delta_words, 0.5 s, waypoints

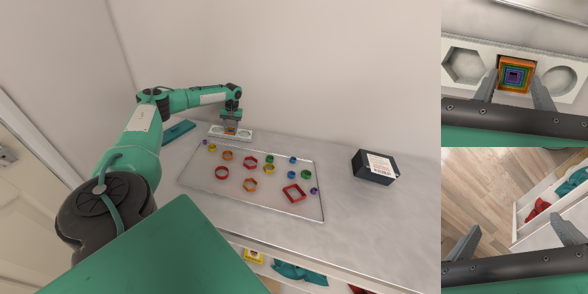R 577 287 -162, 0 100 0, -67 0 74, 110. L 54 513 743, 0 100 -1, -97 0 25, 51. Base. Head 48 41. Camera 552, 0 66 76, 100 0 0

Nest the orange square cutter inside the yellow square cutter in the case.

R right 0 L right 1 down 5 tipaway 0 close 4 B500500500 E500500
